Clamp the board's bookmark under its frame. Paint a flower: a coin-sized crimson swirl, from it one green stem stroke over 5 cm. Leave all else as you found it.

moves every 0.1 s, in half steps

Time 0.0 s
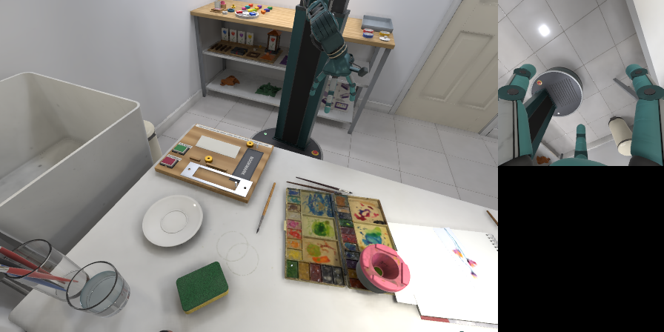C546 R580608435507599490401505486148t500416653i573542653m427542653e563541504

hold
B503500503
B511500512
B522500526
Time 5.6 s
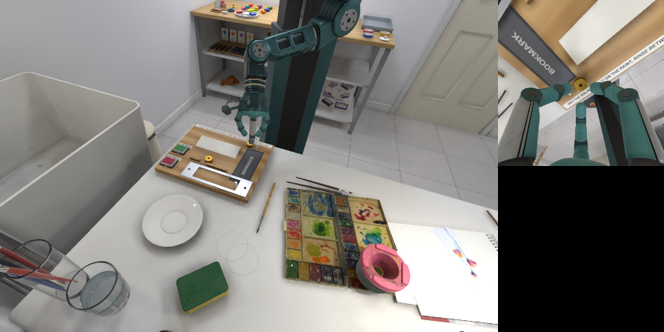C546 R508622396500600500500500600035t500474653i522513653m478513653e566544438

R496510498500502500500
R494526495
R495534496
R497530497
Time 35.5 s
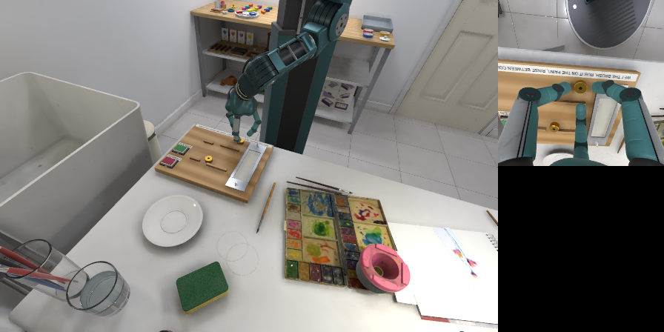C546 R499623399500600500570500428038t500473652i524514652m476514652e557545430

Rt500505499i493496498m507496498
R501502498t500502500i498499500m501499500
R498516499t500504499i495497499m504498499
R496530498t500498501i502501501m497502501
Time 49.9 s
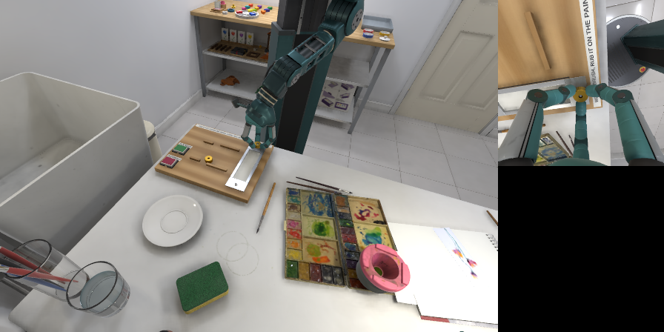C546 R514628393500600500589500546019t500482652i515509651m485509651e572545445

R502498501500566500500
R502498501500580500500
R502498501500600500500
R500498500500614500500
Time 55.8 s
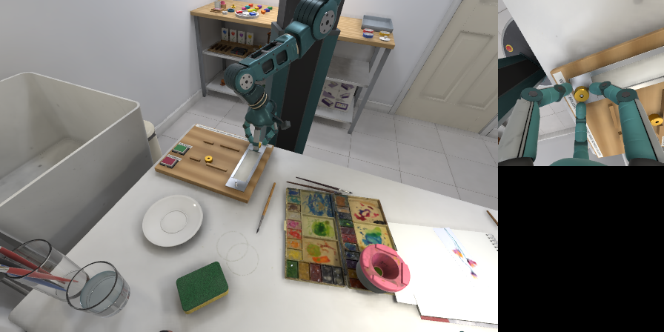C546 R514628393499600500410499457033t500475652i521512653m478512652e546543422

R501500498501382498500
R501500498500382500500
R502500501500382500500
R502500501500384500500
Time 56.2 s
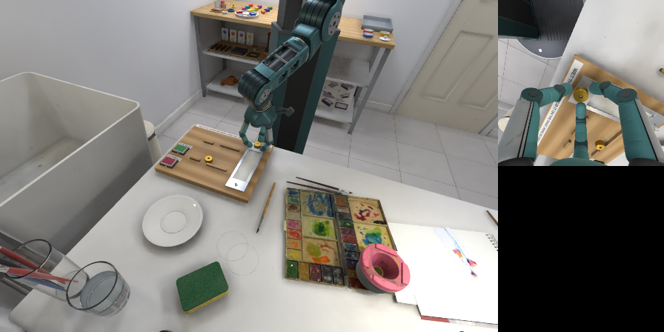C546 R514628393500600500473500404033t500475652i521512653m478512652e549543420

R502500501500382500500
R500500500499382502500
R501500503499382502500
R501500503500384500500
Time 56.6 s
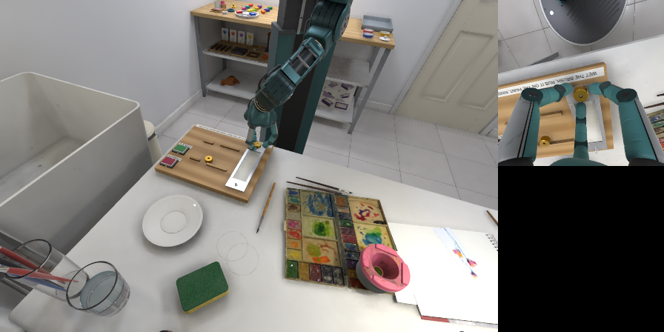C546 R514628393500600500554499416033t500475652i521512653m478512652e558545428

R502500501500384500500
R500500500499382502500
R502500501499382502500
R502500501500388500500
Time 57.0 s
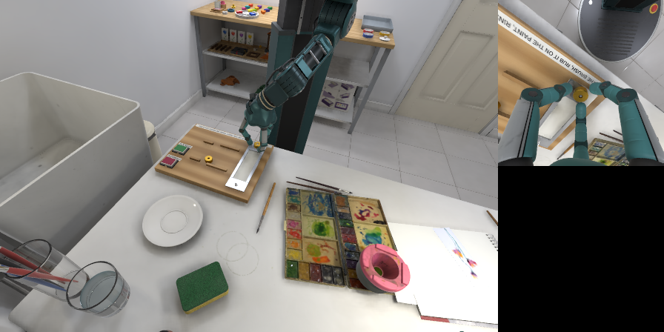C546 R514628393500600501599500485033t500475652i521512653m478512652e566546440

R502500501498406499500
R500500500498422499500
R499500502497432501500
R497500501497454501500
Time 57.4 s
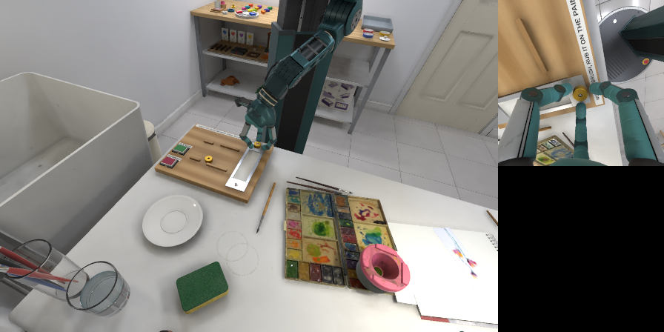C546 R514628393500600500590499544033t500475652i521512653m478512652e572545445

R497500501499480502500
hold
hold
Rt500501501i498499500m501500501
Rt500504501i495497500m504498501
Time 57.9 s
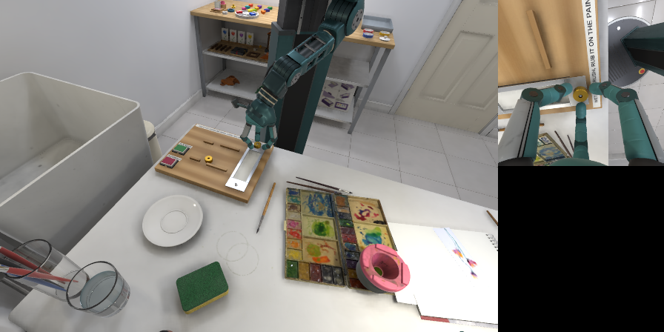C546 R514628393500600500586500552032t500476653i520512653m479512653e572545445

Rt500505500m504498500
Rt500506500i495497500m505497500
Rt500506500i496498500m505497500
Rt500504498i495497497m505497497
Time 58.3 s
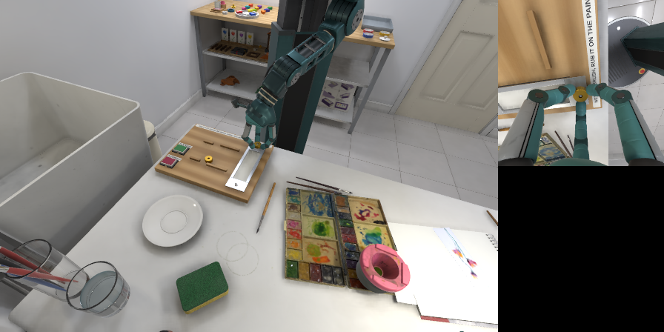C546 R514628393500600500586500551021t500481654i516509653m483510653e572545445

Rt500509495i489493493m511494493
Rt500512493i485491491m515492491
R500500500500502500500t500513493i484491490m516491491
R502498501501522498500t500513493i484491490
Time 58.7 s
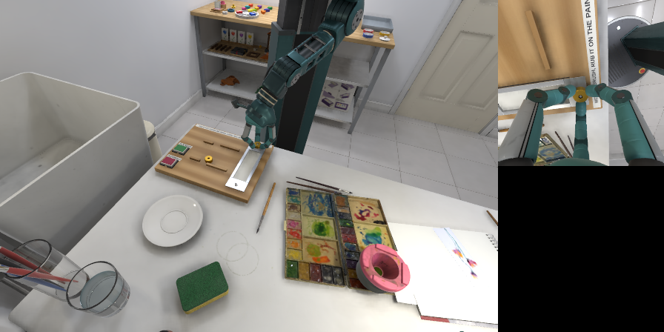C546 R514629393500600500587500550019t500482652i515508651m484509651e572545445

R502498501501548498500t500513494i483490490m516491491
R502498501500564500500t500515493m517490490
R502498501499578502500i482489490m518490490
R502498501500598500500
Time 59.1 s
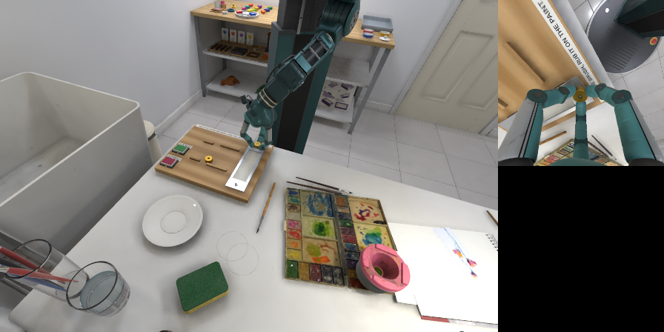C546 R514629393500600500600500503018t500482652i514508652m485509652e569545443

R500498500500612500500
R500498500502618501500i483490489
R500498500502620501500
R500498500501618498500
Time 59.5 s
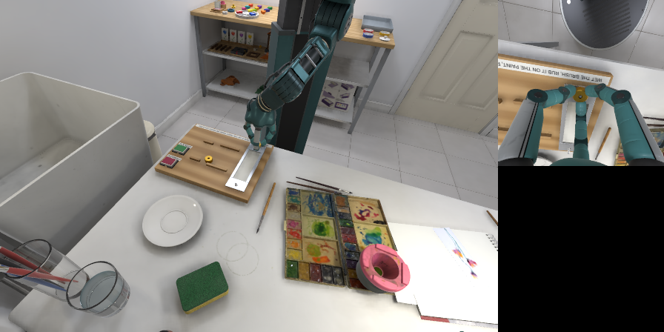C546 R514629393499600500568500427018t500482652i514508652m484509652e561546433

R500498500501618498500
R500498500501618498500
R499498502501618498500
R499498502501618498500
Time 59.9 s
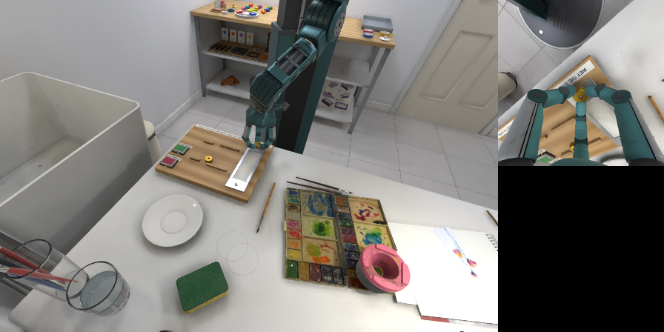C546 R514629393500600499490499400018t500482652i514508652m484509652e552544422

R499498502502618501500
R501498503502618501500
R501496503500618500500
R501498503498618499500
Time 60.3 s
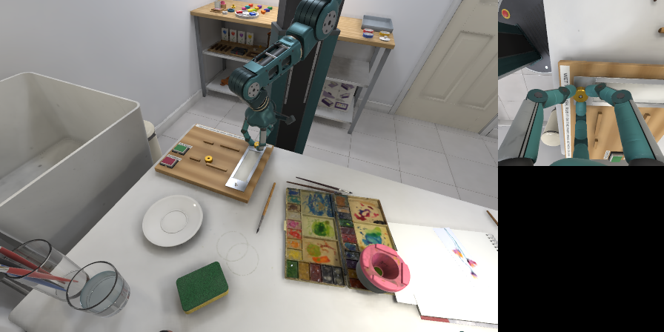C546 R514629393500600500419500441018t500482652i515508652m484509652e546542420

R501498503500618500500
R501498503500618500500
R501498503500618500500
R501498503498618499500
